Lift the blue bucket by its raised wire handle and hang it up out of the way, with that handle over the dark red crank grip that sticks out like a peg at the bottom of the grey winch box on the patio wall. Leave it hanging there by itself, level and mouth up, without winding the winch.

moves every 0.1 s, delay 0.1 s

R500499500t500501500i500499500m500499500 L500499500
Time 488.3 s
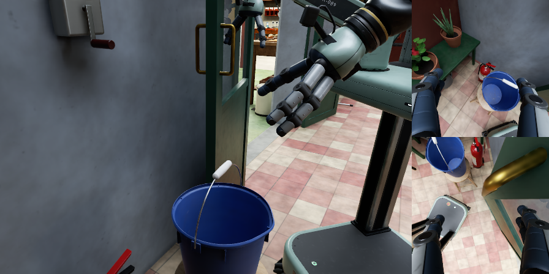C523 R533520514482597483427499568126t500425646i512574647m488574647e566472519 L528532361426568506502493600126t500575645i512426647m488426647e592494372

R501500498500503498500t500512500i500488500m500488500
R503502494501507496500
R505504489502513493500t500511499i500489499m500489499
R506507485504517491500t500507499i500490499m500490499
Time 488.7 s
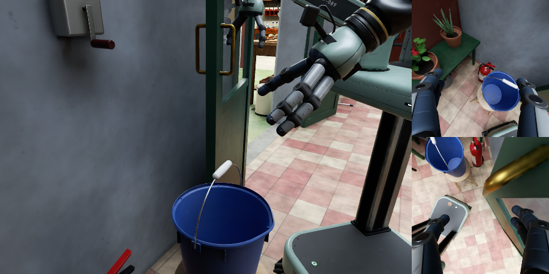C523 R534521513484597484430500571110t500436646i512562647m488562647e566472518 L528532361426568506502493600126t500575645i512426647m488426647e592494372

R506509481504520491500t500506500i500489500m500489500
R505511478505521491500t500506500i500488500m500488500
R505513475506521492500t500506500i500488500m500488500
R505515472507521492500t500507500i500488500m500488500
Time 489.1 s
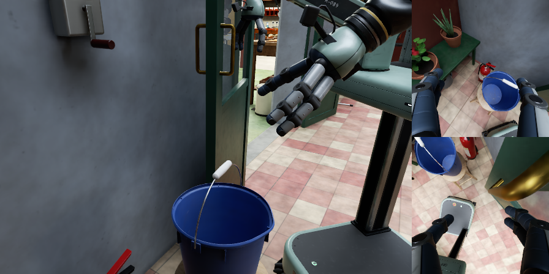C523 R537525505493600493451502587086t500445646i512548647m488548647e563474508 L528532361426568506502493600126t500575645i512426647m488426647e592494372

R506517468508519493500t500508500i500488500m500488500
R506519465508517494500t500509500i500488500m500488500
R504520462508512496500t500509500i500495500m500495500
R502521459507508499500t500509500i500495500m500495500
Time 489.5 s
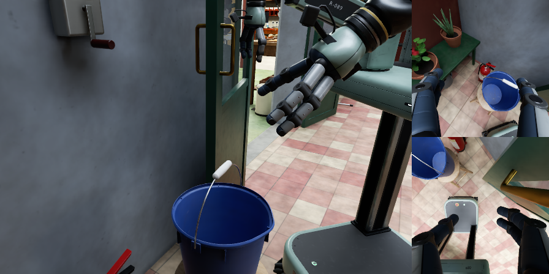C523 R539532494500600504470496595064t500454646i512535647m488535647e562479494 L528532361427568506502493600126t500575645i512426647m488426647e592494372

R499523456507503501500t500509500i500497500m500497500
R497524453506498503500t500501500i500498500m500498500
R494525451506494505500t500509499i500491499m500491499
R492525449505491507500t500505500i500499500m500499500
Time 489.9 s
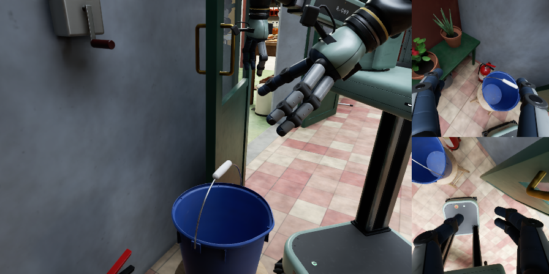C523 R538540478497599512471487595054t500461646i512532647m488532647e562486478 L528532361427568506502493600126t500575645i512426647m488426647e592494372

R491526448505489508500t500505500
R489526447505486509500t500502500
R488526447506484510500
R487526447506483510500
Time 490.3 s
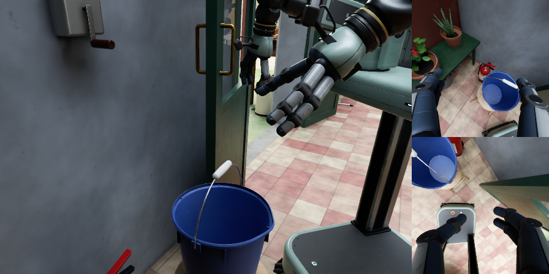C523 R534549460485597518459477588048t500467645i512532647m488532647e564494462 L528532361427568506502493600126t500575645i512426647m488426647e592494372

R486526447506482511500
R485525447507481511500
R485524448507481511500
R484524449507481510500
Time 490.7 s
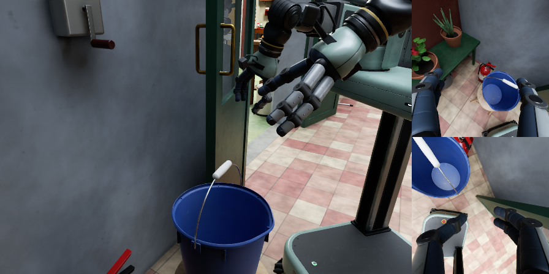C523 R529558442469593521444464575048t500467645i512532647m488532647e567503445 L528532361427568506502493600126t500575645i512426647m488426647e592494372

R484523451507481510500
R484522453508481510500
R485521455508482511500
R485520458508483510500
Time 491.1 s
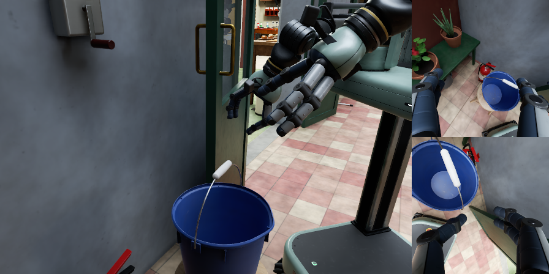C523 R524565427456587521435452560048t500467645i512532647m488532647e568510434 L528532361427568506502493600126t500575645i512426647m488426647e592494372

R486519463507485509500
R486517468507487508500
R487515474506489508500
R488513479505491507500
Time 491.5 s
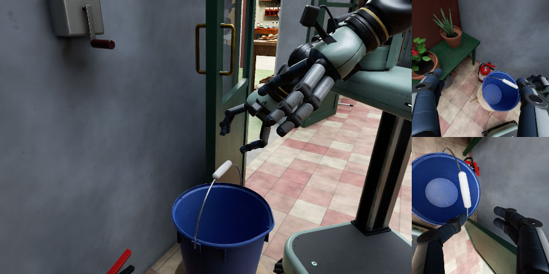C523 R518572413442579520432439542048t500467645i512532647m488532647e569521420 L528532361426568506502493600126t500575645i512426647m488426647e592494372

R490508486504494505500
R495504493
hold
hold
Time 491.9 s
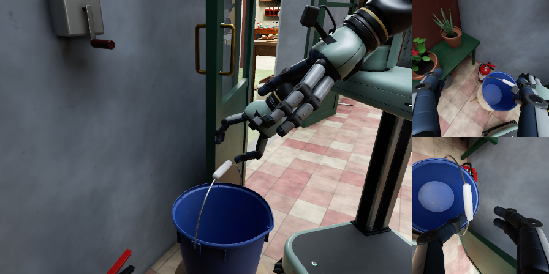C523 R516574410437575520433435536048t500467645i512532647m488532647e569524417 L528532361426568506502493600126t500575645i512426647m488426647e592494372

hold
hold
hold
R499499501
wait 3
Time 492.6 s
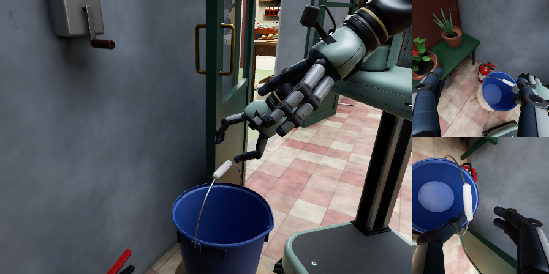C523 R515574410437575520433435536048t500467645i512532647m488532647e569524417 L528532361426568506502493600126t500575645i512426647m488426647e592494372

R498506501
R497513501
R495519501
R495520501500501500500
R495517502
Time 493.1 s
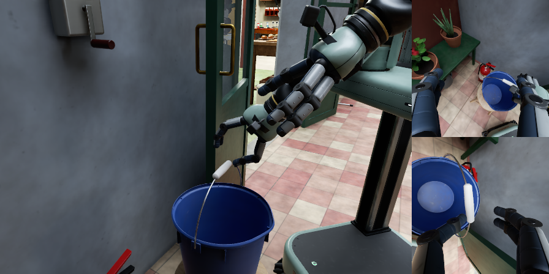C523 R515578410437575520433435536048t500467645i512532647m488532647e568527417 L528532361426568506502493600126t500575645i512426647m488426647e592494372

R495514503t500505500i500495500m500495500
R495511504
R494509504t500505500i500495500m500495500
R494509504t500505500i500495500m500495500
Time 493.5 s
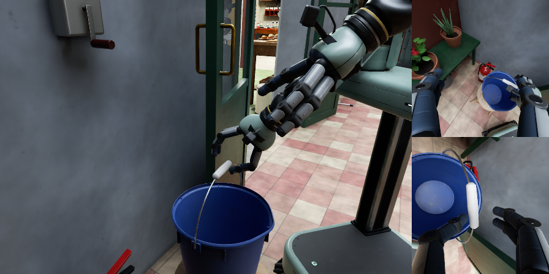C523 R513584411437575520433435536040t500471645i512528647m488528647e566533418 L528532361426568506502493600126t500575645i512426647m488426647e592494372

R494509503t500505500i500495500m500495500
R496508503t500505500i500495500m500495500
R497506502t500505500i500495500m500495500
Rt500505500i500495500m500495500
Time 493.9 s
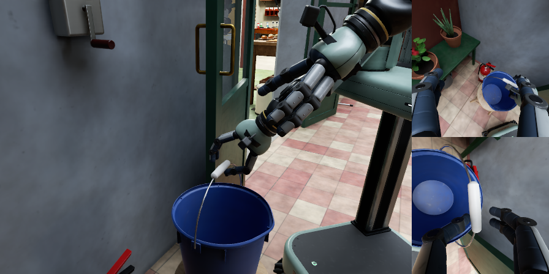C523 R511587412437575520433435536031t500476645i512523647m488523647e565535418 L528532361426568506502493600126t500575645i512426647m488426647e592494372

Rt500505500i500495500m500495500
Rt500505500i500495500m500495500
Rt500505500i500495500m500495500
Rt500499500i500495500m500495500
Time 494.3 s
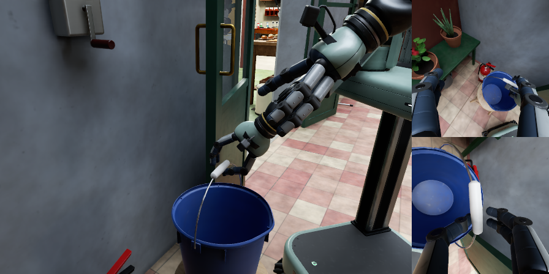C523 R511588412437575520433435536020t500481646i512518647m488518647e565536418 L528532361426568506502493600126t500575645i512426647m488426647e592494372

R500499500i500495500m500495500
Ri500495500m500495500
Ri500495500m500495500
Ri500495500m500495500
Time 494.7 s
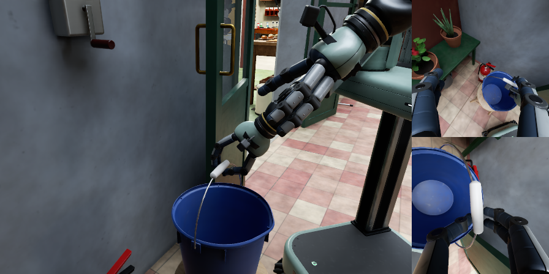C523 R511588412437575520433435536014t500480646i512511647m488511647e565536418 L528532361426567506502493600126t500575645i512426647m488426647e592494372

R500496500i500495500m500495500
R500492500t500501500i500497500m500497500
R498483501t500511496i500492496m500493496
R496472502t500525489i500484491m500485491
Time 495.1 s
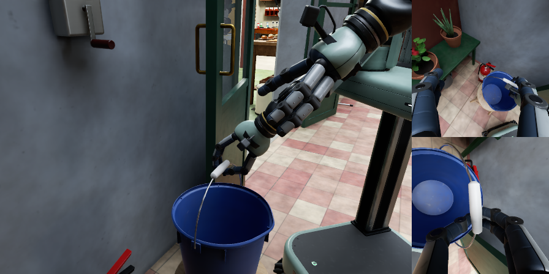C523 R511586412437575520433435536011t500478646i512507647m488506647e565534418 L528532361427568506502493600126t500575645i512426647m488426647e592494372

R492464504t500535481i500477486m500478487
R489460506t500532482
R487466507t500528484i500477486
R488474507t500519489i500484491
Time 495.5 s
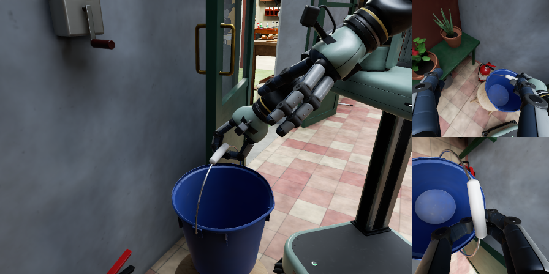C523 R508575413437575520433435536000t500494640i512498642m488497641e562524420 L528532361426567506502493600126t500575645i512426647m488426647e592494372

R491484505m500486492
Rt500496503i500504503m500504503
Rt500507497i500495498m500495499
Rt500519489i500486492m500486493
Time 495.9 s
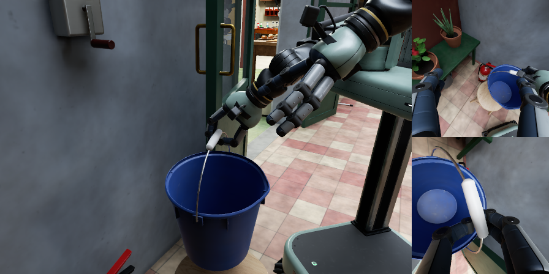C523 R505570415437575520433435536000t500492642i512499644m488499643e560521420 L528532361427568506502493600126t500575645i512426647m488426647e592494372

Rt500522486i500483489m500484490
Rt500523486i500482490m500483490
R500496500t500496502i500503502m500504502
R499493501t500507497i500495498m500495498
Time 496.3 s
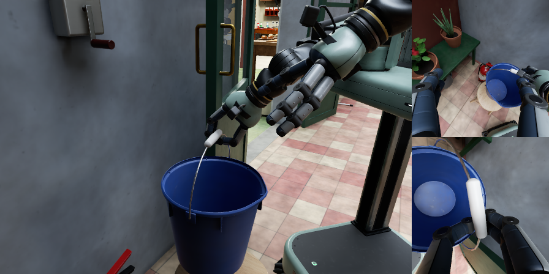C523 R505570415437575520433435536000t500494641i512497643m488497642e560521420 L528532361427568506502493600126t500575645i512426647m488426647e592494372

R496485503500499500500t500519489i500486491m500486492
R492476505t500524485i500482488m500482489
R487464509500499501500i500482489
R482455512500499501500t500522486m500483490
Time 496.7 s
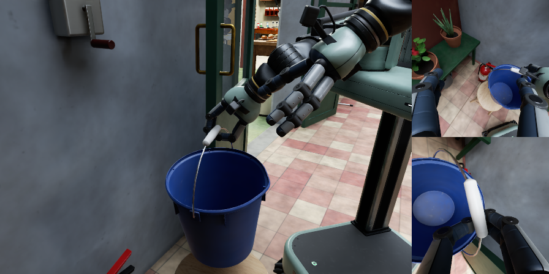C523 R504566415437575520433435536000t500495642i512498643m488497643e559518421 L528532361427568506502493600126t500575645i512426647m488426647e592494372

R476448516500498502500
R470444518500498502500
R466444521500498502500
R463445523500498502500
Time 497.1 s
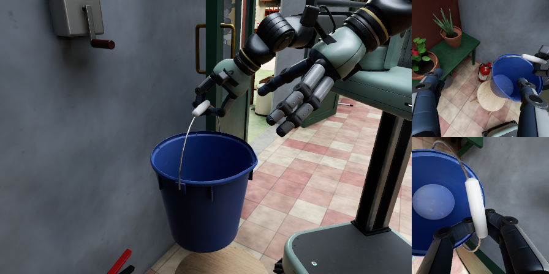C523 R496550420436574519434434535000t500495641i512497643m488496643e554506425 L528532361426567506502493600126t500575645i512426647m488426647e592494372

R460447525500498503500t500522486
R457450526
R455453528500498503500i500483489
R453456529
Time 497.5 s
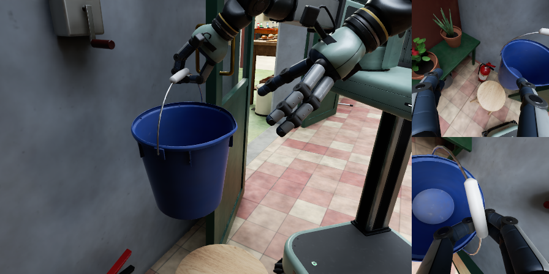C523 R480531429433572517435432533000t500495641i512497643m488496643e539488434 L528532361426568506502493600126t500575645i512426647m488426647e592494372

R452459531500498503500
R450462532500498503500
R450466532499498503500
R450470532499498502500
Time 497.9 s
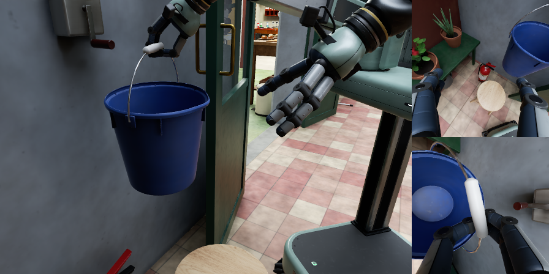C523 R466519438431571516436430532000t500495641i512497643m488496643e529480440 L528532361426568506502493600126t500575645i512426647m488426647e592494372

R451474531499498502500
R453479531500498502500
R456485529
R460490527500499502500
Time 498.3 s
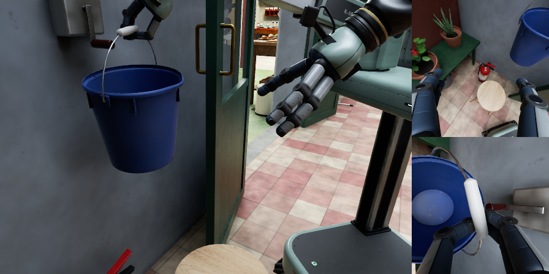C523 R448510448430570513436429531000t500495641i512497643m488496643e514473450 L528532361427568506502493600126t500575645i512426647m488426647e592494372

R465495523500499502500
R470500520500499502500
R478505516500499502500
R486508511
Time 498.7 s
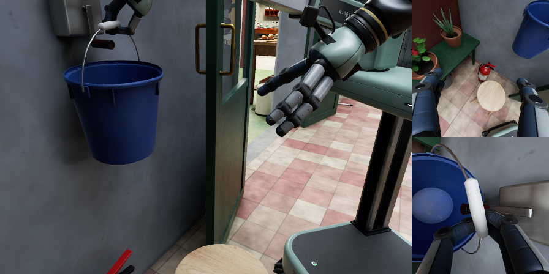C523 R434508457428568513437428530000t500495641i512497643m488496643e500473458 L528532361427568506502493600126t500575645i512426647m488426647e592494372

R493508506
R497506503
hold
hold
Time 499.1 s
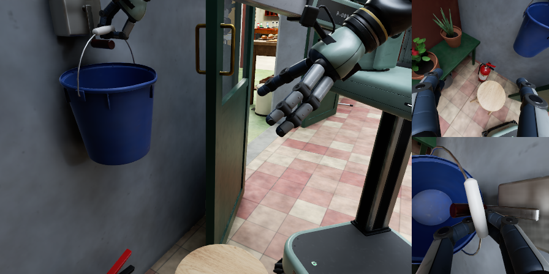C523 R431511459427567512438427530000t500495641i512497643m488496643e499475459 L528532361427568506502493600126t500575645i512426647m488426647e592494372

hold
hold
hold
hold
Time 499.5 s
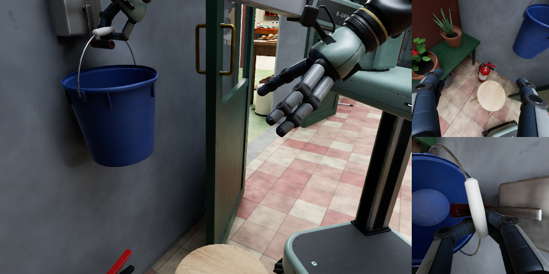C523 R431511459427567512438427530000t500495641i512497643m488496643e499476459 L528532361427568506502493600126t500575645i512426647m488426647e592494372

R501499499
hold
hold
R501499500t500516491i500487493m500488493
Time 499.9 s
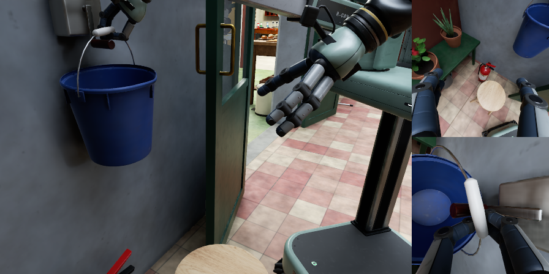C523 R431511459427567512438427530000t500495641i512497643m488496643e499476459 L528532361427568506502493600126t500575645i512426647m488426647e592494372

R500499501t500505498i500496498m500496498
R500500502t500499500i500501500m500501500
R500500503t500497500i500503500m500503500
R500501502t500495500i500506500m500506500
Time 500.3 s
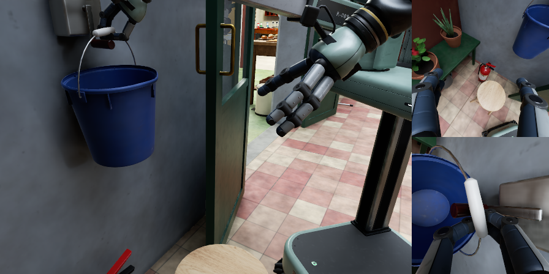C523 R431512459427567512438427530000t500494642i512498644m488498644e499476459 L528532361427568506502493600126t500575645i512426647m488426647e592494372

R500501502t500481502i500522502m500522502
R500502501t500467503i500536503m500537503
R500503500t500457504i500541503m500542503
R500503499t500458499i500531501m500532501
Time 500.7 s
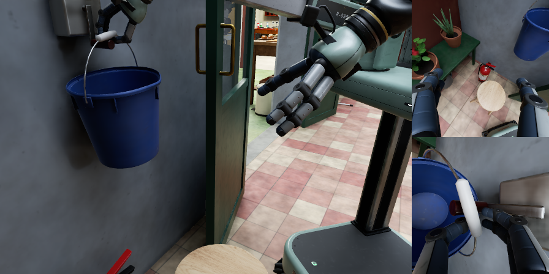C523 R431512460427567512438427530022t500477644i512516646m488516646e499476460 L528532361427568506502493600126t500575645i512426647m488426647e592494372

R501502500t500481500
R503499500t500500499i500514499
R507495500t500508501i500514499
R517488497i500514499
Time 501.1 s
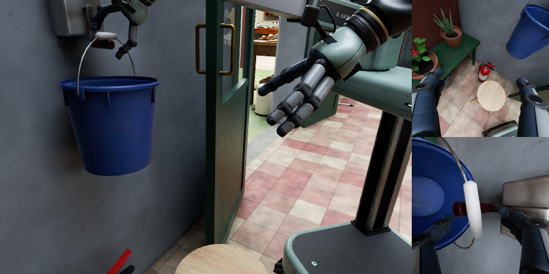C523 R431513460427567512438427529082t500444645i512540647m488547647e499477460 L528532361426568506502493600126t500575645i512426647m488426647e593494372

R527482494t500503500i500512499
R537478488i500504500
R543476484t500501500i500497500
R545477479i500495501
